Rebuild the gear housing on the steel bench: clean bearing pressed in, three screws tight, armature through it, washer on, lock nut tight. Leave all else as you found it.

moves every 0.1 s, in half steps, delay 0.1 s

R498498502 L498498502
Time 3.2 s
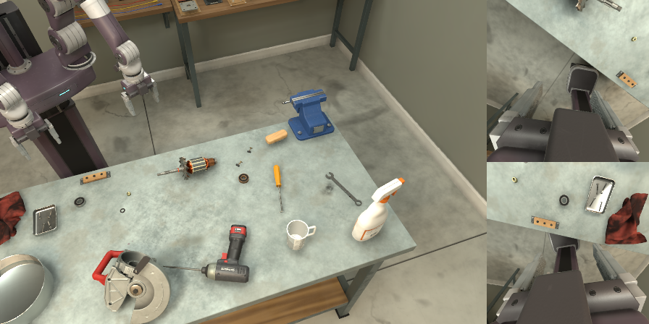C552 R320723448499600500425499433094e288608469 L398725501500600500426500433094e362613525

B502501495
B508505484
B516510468
B522514454
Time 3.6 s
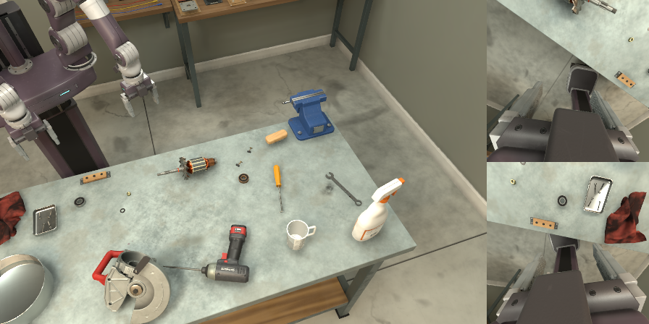C552 R319723447500600500423500436094e288608468 L398725497500600500423500436094e364613523

B528517443
B532519435
B534520431
B533519433
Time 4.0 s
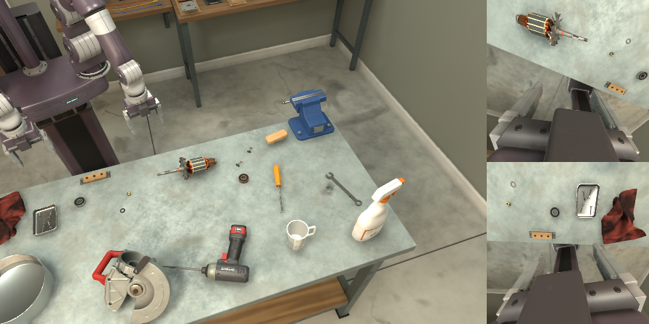C552 R319723437499600500413499451094e291608464 L406725471500600500413500451094e375613505

B530518437
B525515447
R493498505 B520512458
B513508474
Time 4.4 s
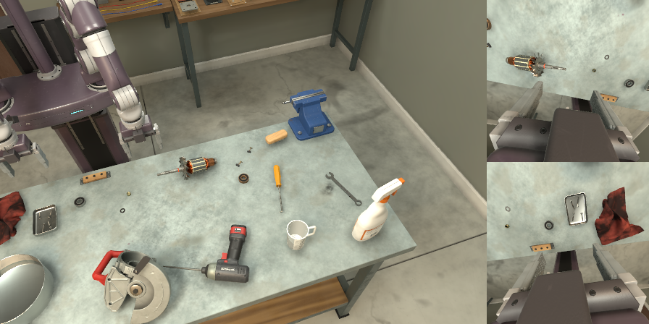C552 R315723426499600500405499469094e293607458 L407725443500600501405500468094e384613480

B505503489
hold
hold
hold
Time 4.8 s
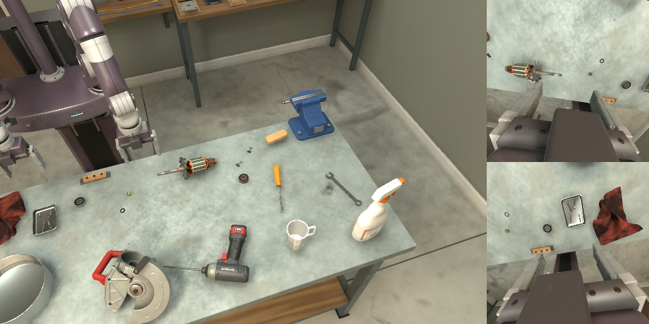C552 R314723425499600500404499471094e293607458 L407725441500600500405500470094e384613478

hold
hold
R512504492498502498462 L487502502500504500462
R523508484495504493500 L468504506500510500500
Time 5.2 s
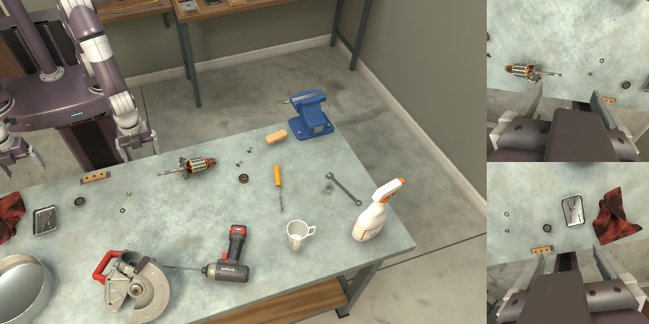C552 R315723425499600500404500471094e293608457 L406725440500600500405500470092e385613478

R540514469490506486500 L444510504500518500500
R558520451487510481500 L425520499500526500500
R573524434484514477500 L408534492500534500500
R584526420478516474500 L397544486500538502500
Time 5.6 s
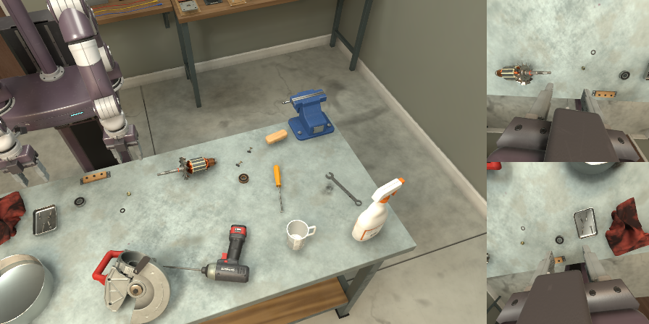C552 R326727416510599492403508477056e297611453 L393729440500600501401501486056e380613476

R584526407476520473500 L391550482500540502500
R579522402474522475500 L392554481498542502500
R571518399472524477500 L390556478498542502500
R563514398471526479500 L390556480500540502500
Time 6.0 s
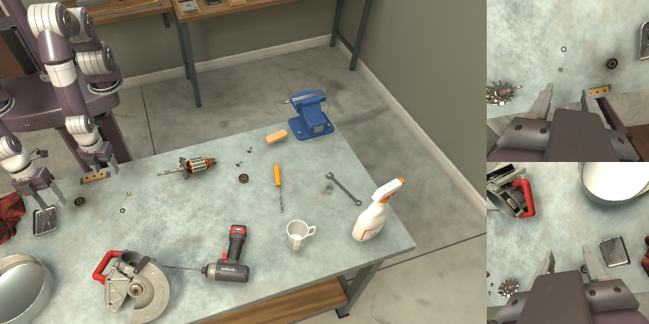C552 R343734395525593473403522489056e305621443 L370741436501600501401501517056e369619467

R552510404473526483500 L390556478500538502500
R542508416476524488500 L394556477500536502500
R527506440481518493500 L406550481499532504500
R515500462487512496500 L422542484497528504500
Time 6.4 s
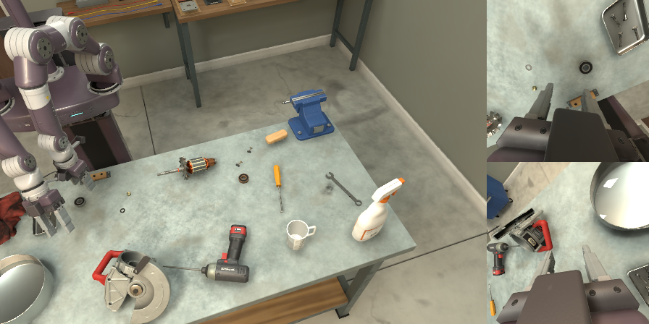C552 R353737375527584453405532501056e313631436 L347753431501600501410501543056e354629457

R507496483492506497500 L441530489498520502500
R503496496 L462518495500510502500
L482508499500504502500
hold
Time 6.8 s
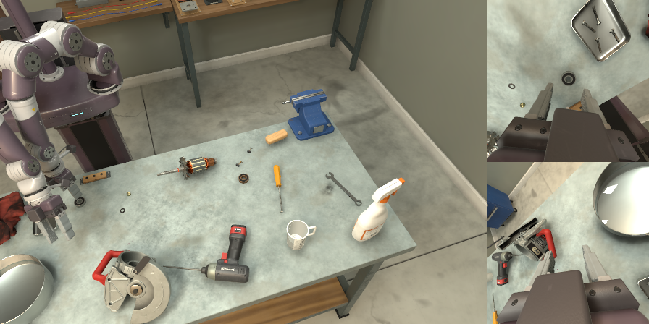C552 R354737372527581448406533504056e315633434 L336759429501600501416500554056e344636454

L500500500
hold
hold
hold
hold
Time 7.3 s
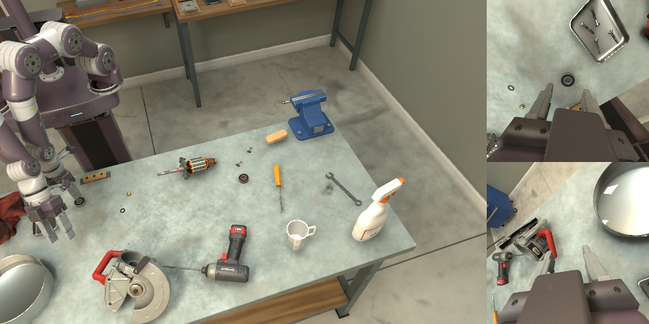C552 R354737371527581448406533504056e315633434 L336759429500600500416500554056e344637453

hold
hold
R499498504 L499496504
hold
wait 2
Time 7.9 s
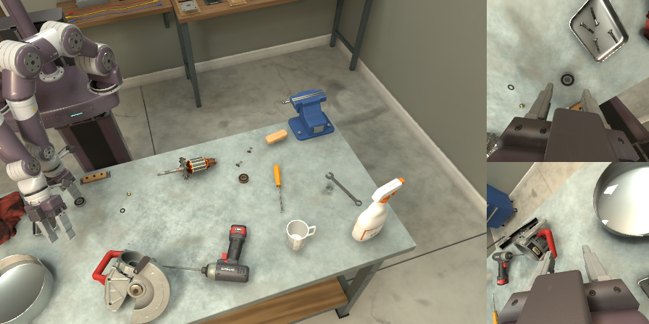C552 R354737372527581448406533503056e315633434 L336759429500600500416500554056e344637454

hold
L502508502
L501518504
L501528504
L501538504
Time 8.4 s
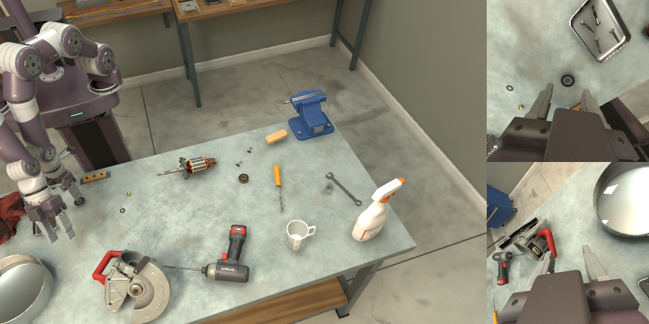C552 R354737372527581448406533504056e315633434 L336761429500600501416500554056e344638453

L502546502
L502548502
L501540504
L501530504
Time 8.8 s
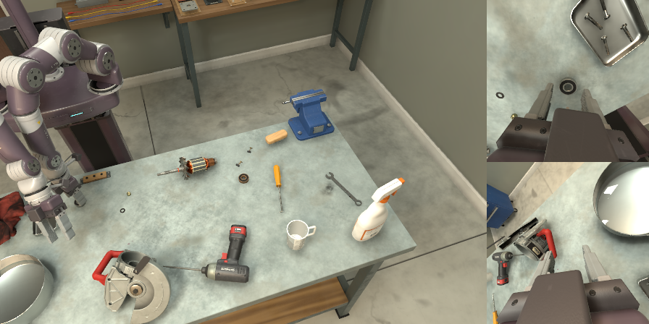C552 R354737372527581448406533504056e315633434 L337771429500600501416500554056e343647449

L500520502
L500510502
L500504502
hold
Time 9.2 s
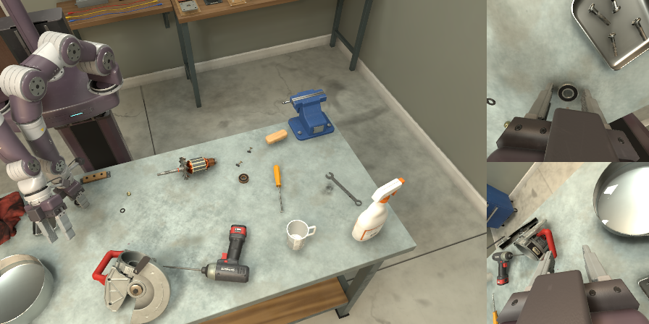C552 R354737372527581448406533504056e315633434 L337776430500600501416500554056e342651447

hold
L500498502498500500460
L500498502498500500460
L500498502500502500460
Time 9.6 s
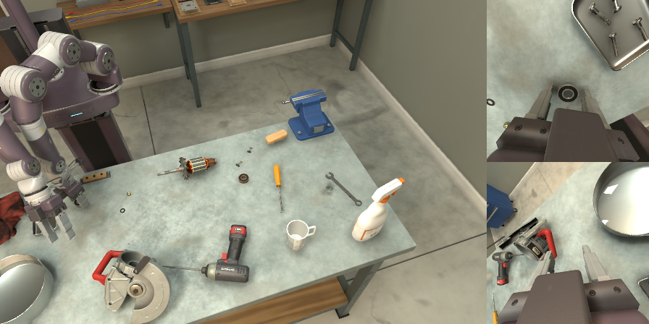C552 R354737372527581448406533504056e315633434 L337776430500600500416500554054e342651447

L500498502500500500490
L500498500500500500490
L500498502500500500490
hold
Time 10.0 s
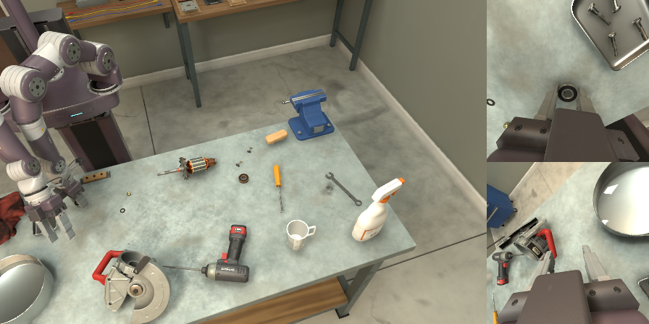C552 R354737372527581448406533504056e315633434 L337776430500600500416500555038e342651447

hold
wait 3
L500488502
L502476502
L508458499495494503500
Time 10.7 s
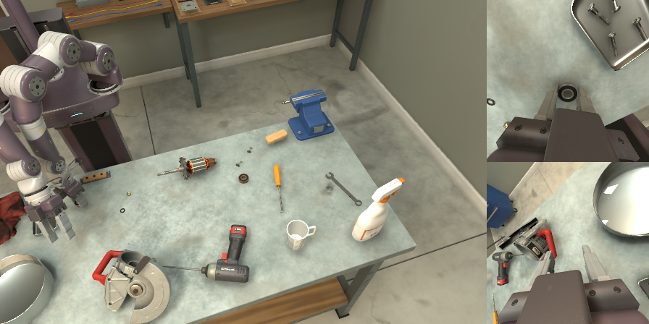C552 R354737372527581448406533504056e315633434 L337776430500600500416500554038e342651447

L520440500493488505500
L537426497488478508500
L554420491485466514500
L575420481480456519500
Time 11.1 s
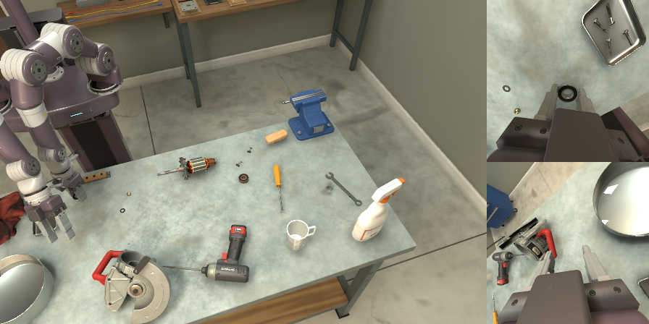C552 R354737371527581448406533504056e315633434 L343761428495600492410499543038e353636456

L588426473477452524500
L594438464477450526500
R502498502 L594450450479450529500
R509504497 L593462435481454529500e557520522
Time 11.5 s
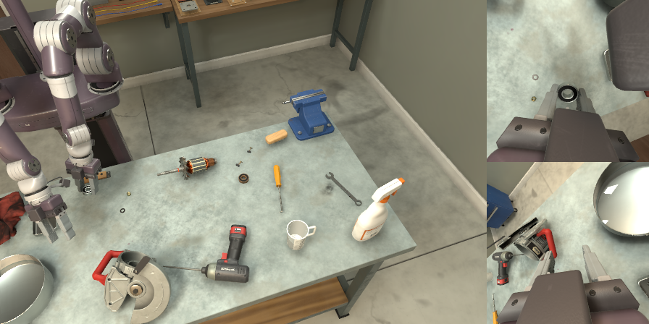C552 R355737372527581448406533503056e315633434 L359748422484595475402487514038e366633473

R519514493 L593474425483458529500e556526494
R537526488 L592488417484460530500
R553534485498500500500 L591496413486464530500
R568542482 L587504412489466528500
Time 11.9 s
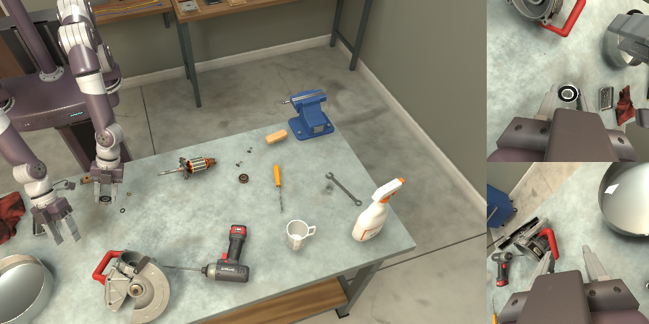C552 R359740370527581448406533504056e318637433 L379742406474586457408464485038e379639473

R573548477 L583510413489470528500
R565550475 L579514411489472528500
R554548473 L575516410491474527500
R537542474 L560522417492478523500
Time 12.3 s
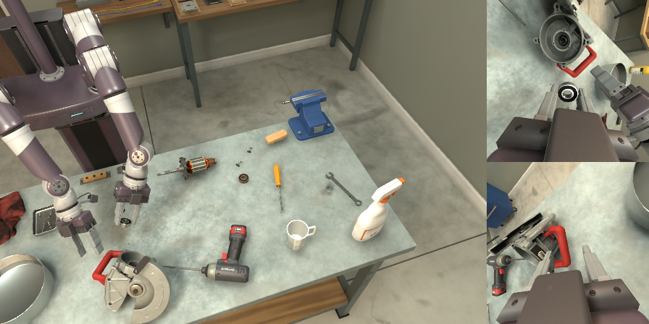C552 R374751365526581447406533504056e327653430 L399745386467576444424443469038e393652463

R523538476 L542526426493482519500
R512528480 L520526443494488513500
R505520485 L504524458497494508500
R501512492 L493520472
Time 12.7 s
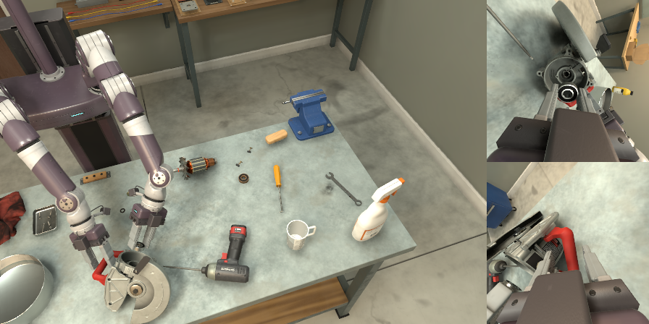C552 R381760359526581447406533504056e330667428 L409750370464568436438431463038e401668454

R501506496 L491514484500498500500
hold
R500506500500500502460 L496504497
R498506500500500502460
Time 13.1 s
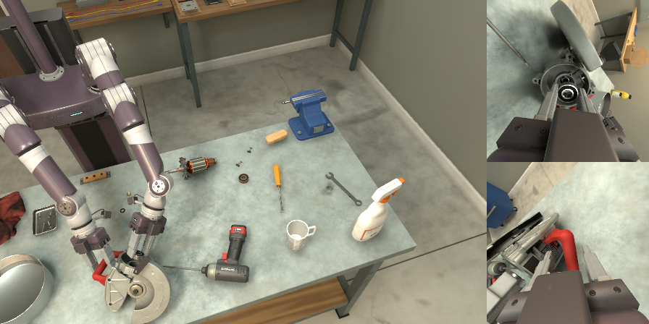C552 R381762358527580447406534503056e330670427 L408753366464567435439430462038e401674452

R498502500500500500462
hold
hold
hold
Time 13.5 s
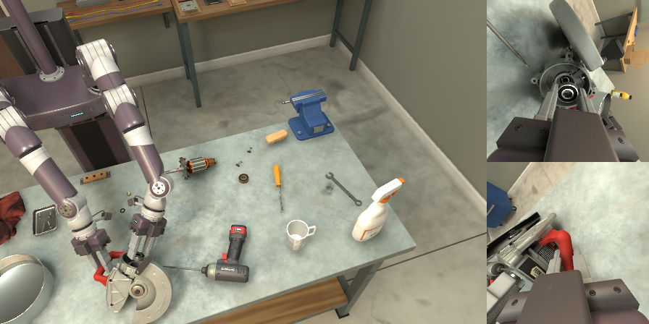C552 R381763357527581447406533503022e330671427 L408754365464567435439430462038e400674452

hold
hold
hold
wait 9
R495496505 L495496503
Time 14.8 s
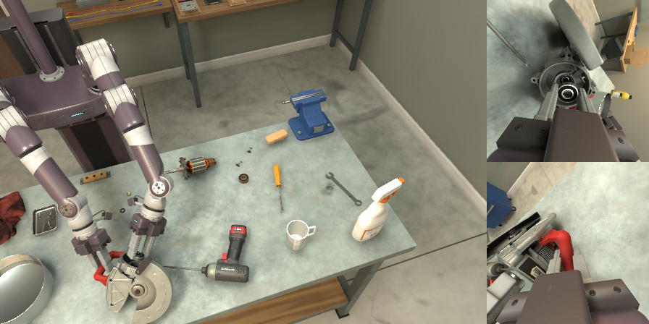C552 R381763357526581447406533503022e330671427 L408754365464567435439430462038e400674452

R495494505
hold
R495494503498500500500
hold
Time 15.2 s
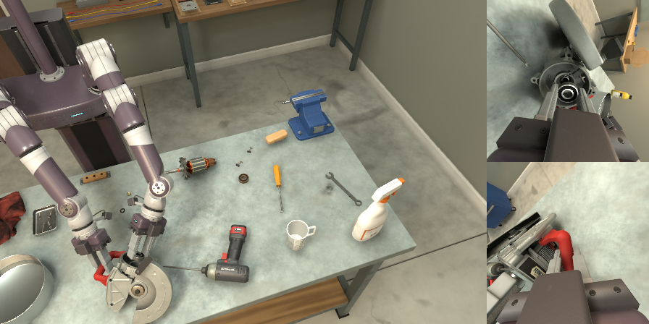C552 R381763357526581447406533503022e330670427 L408754365464567435439430462038e400674452

hold
L497506495
L498516489
L496518487
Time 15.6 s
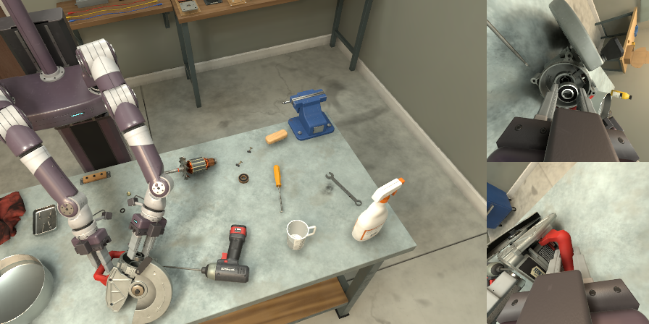C552 R381763357526581447406533503022e330670427 L408754365464567436439430462038e400675451

L492512488
L493504495
hold
hold
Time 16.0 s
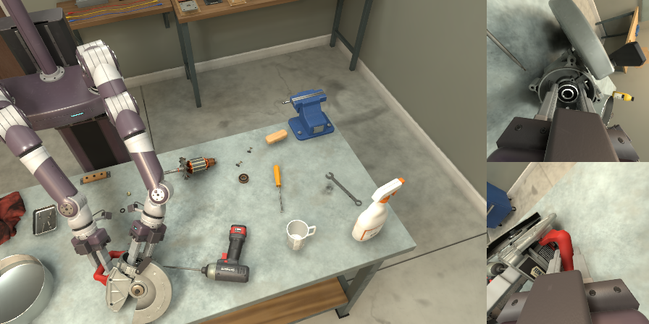C552 R381763357526581447406533503022e330670427 L408758362464567436439431462038e400679450

L497498504
L496500501500500498500
L494502497
L494502497
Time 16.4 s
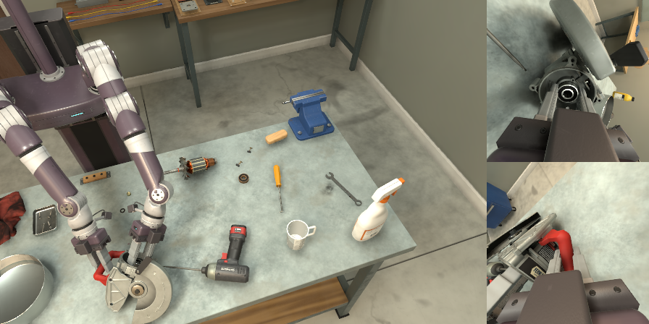C552 R381763357526581447406533503022e330670427 L407758362464568436439431462038e400680449

L494504497
R495498503500500500500 L497496504
hold
hold
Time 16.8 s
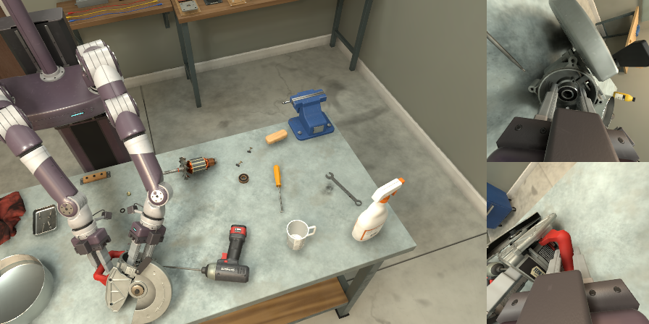C552 R381763357526581447406533503022e330670427 L407759362464567436439431462038e400680449

hold
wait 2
L498498502
L496500499
hold
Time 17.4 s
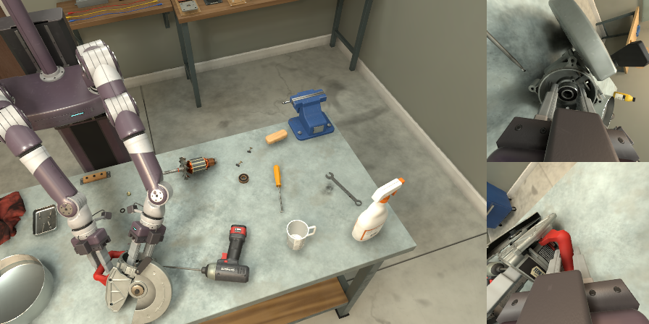C552 R381763357526581447406533503022e330670427 L407759362464568436439431462038e400680449

L496498499
L496498499
L494500499
hold
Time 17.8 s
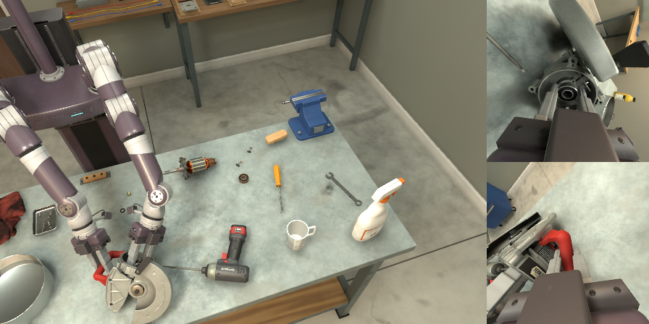C552 R381763357526581447406533504022e330671427 L407759361464568436439431462038e400681449

hold
hold
L496498499
hold
L496500499
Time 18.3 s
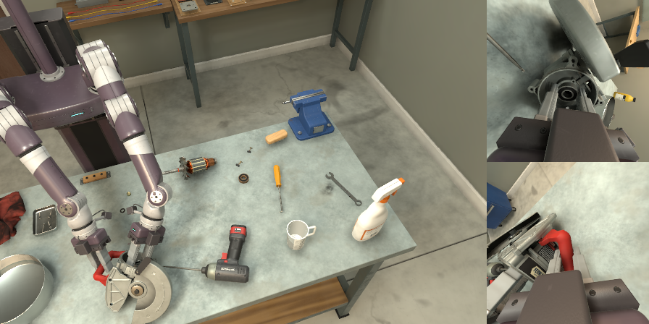C552 R381763357526581447406533504022e330671427 L407759361464568436439431462038e400681449

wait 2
L498500498
L496498497
hold
L494496499
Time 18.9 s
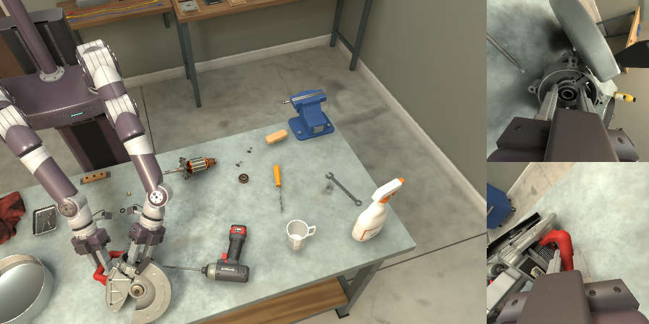C552 R381763357526581447406533504022e330671427 L407759361464568436439431462038e400681449

hold
L494498499
R497496506
L494500499
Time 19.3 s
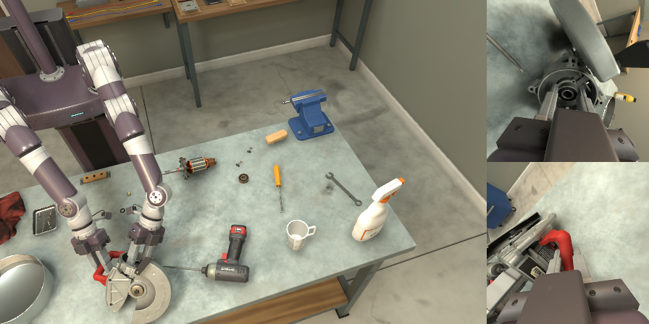C552 R381763357526581447406533504022e330671427 L407759361464568436439431461038e399681449

hold
L494500499
hold
L494500501
hold
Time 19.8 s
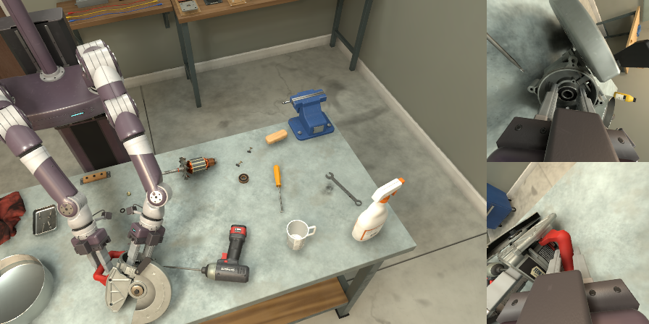C552 R381763357526581447406533504022e330671427 L407759361464568436439431462038e399681449

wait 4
L493502503
hold
L493504503
hold
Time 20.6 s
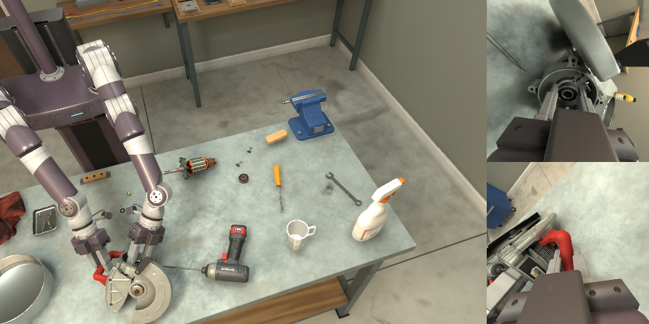C552 R381763357526581447406533503022e330671427 L407760361465568435438431462038e399681449

L498504502
hold
hold
L500504500
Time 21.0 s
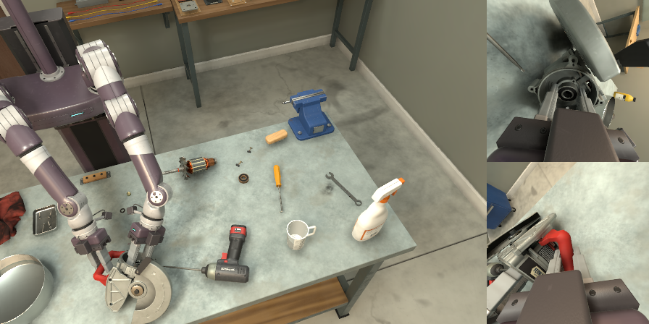C552 R381763357526581447406533504022e330671427 L407760361464568436439431462038e400681449

L502504500
L502502498
L500502498
L498500498500498498500
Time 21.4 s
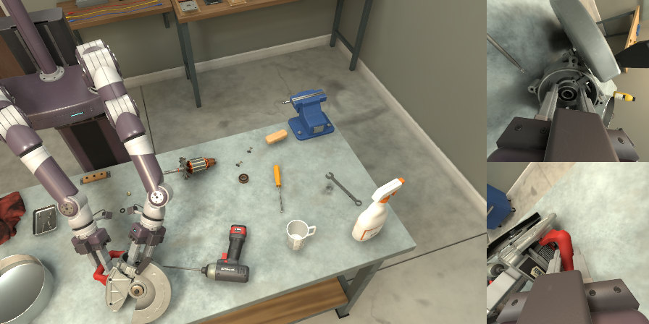C552 R381763358525581447406533504022e330671428 L407760361463568436439431462038e400682449

L496498499500496500500
L494498499
L492498501
L492498501500500498500
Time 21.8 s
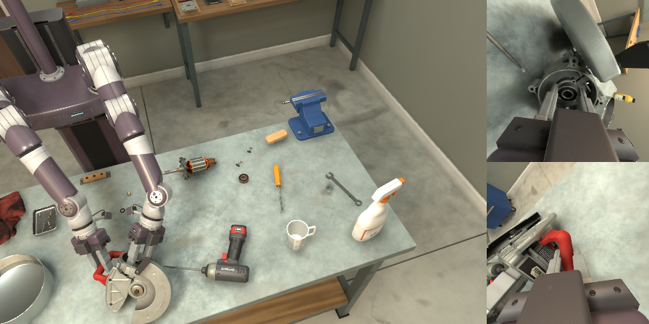C552 R381763357526581447406533504022e330670427 L407759361464568436439431461038e400681449

L494498501500502498500
L494500501
hold
L492498499
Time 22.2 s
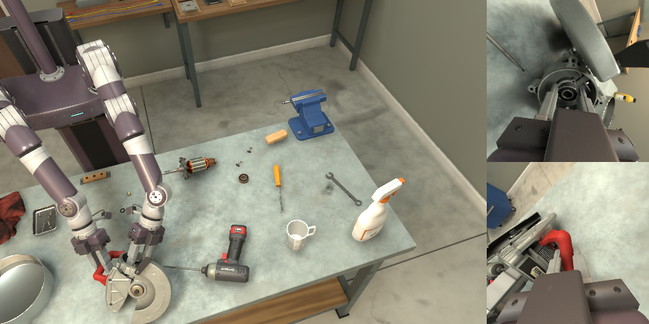C552 R381763357526581447406533504022e330670427 L407759361465568436439431461038e399681449

L490496498
L490496500
L488496500
L486496499
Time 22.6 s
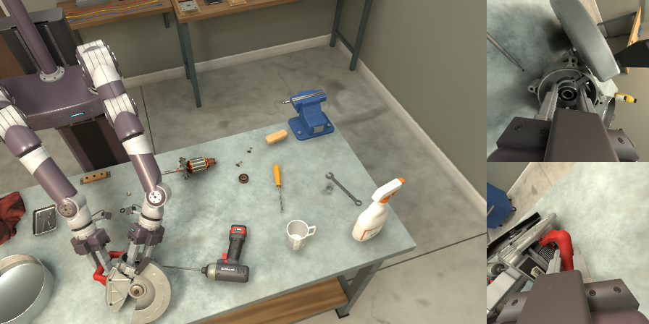C552 R381763357527581447406533504022e329670427 L407759361465568436438432461038e399680449

R495498503500500500500 L497496504500500500500
hold
hold
hold
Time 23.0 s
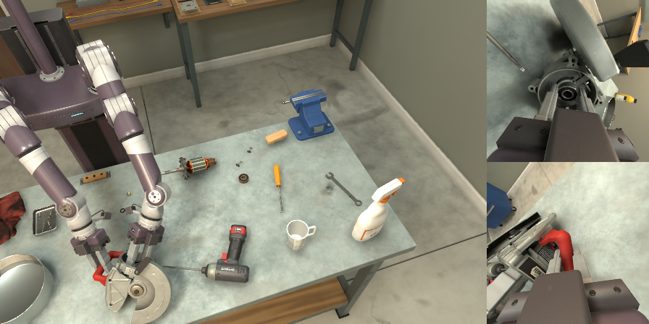C552 R381763357527581448406534504022e329670427 L407759361465568436439432460038e399680449

hold
L496498501500500500510
L496498501500500500508
hold
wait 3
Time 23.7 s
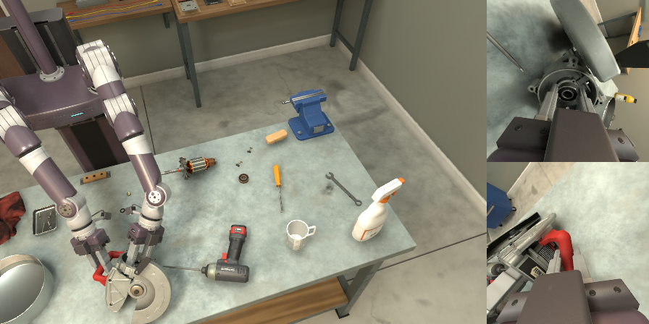C552 R381763357527581447406533504022e329670427 L406759361465569436439432460046e399680449

hold
L503490509
L511484516498500500470
L512486514498502502500
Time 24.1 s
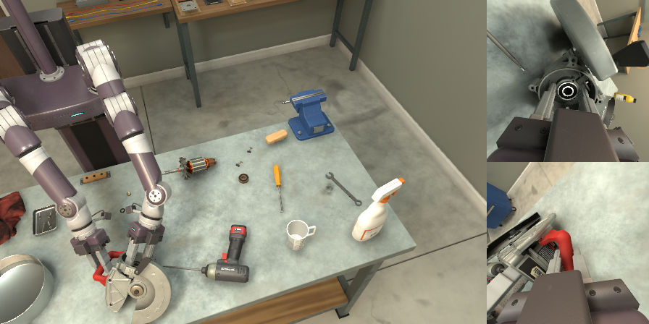C552 R381763357527581447406533504022e329671427 L408758363465568436438432461017e400678450

hold
L498496502500500500500
hold
hold
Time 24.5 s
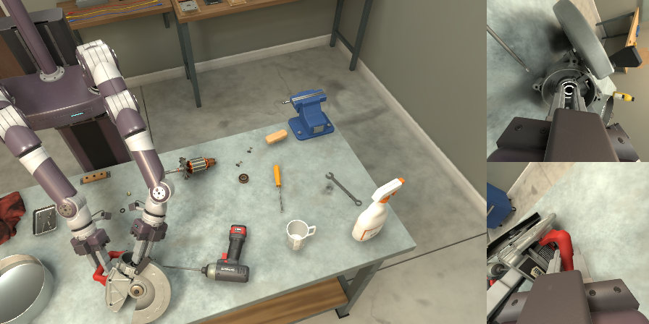C552 R381763357526581447406533504022e329670427 L409757363464568436439431461016e401678450

hold
hold
L494502499
L491508492
L492508490
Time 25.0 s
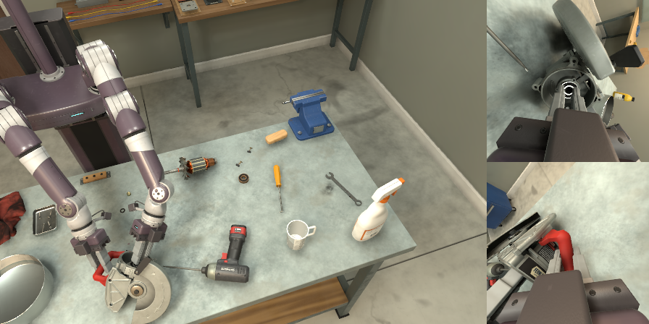C552 R381763357526581447406533504022e329670427 L408758362464568436439431461016e400680449

L493506493
L493506495
L493508495
L489510492
